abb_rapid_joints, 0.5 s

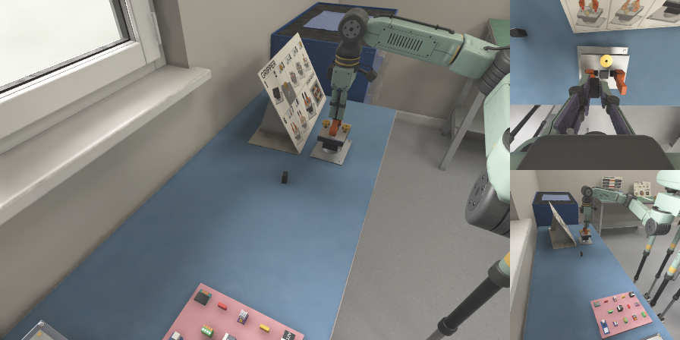R joints 90 100 -80 97 101 -99 3, 618 -333 161, 0 -1 -100, 10 -100 1, 16. Torso joints 618. Base. Camera 405 480 627, 41 -63 -66, -85 -53 -2
MoveAbsJ [89.7,100.4,-80.1,97.0,101.2,-98.6,3.4], vmax, fine, tool0;
g_MoveTo 15.8;
Set_torso [617.8];
Set_base [0.0,0.0,0.0];

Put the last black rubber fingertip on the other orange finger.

MoveAbsJ [89.6,102.0,-79.5,96.2,102.8,-99.1,3.5], vmax, fine, tool0;
g_MoveTo 27.1;
Set_base [0.0,0.1,0.0];
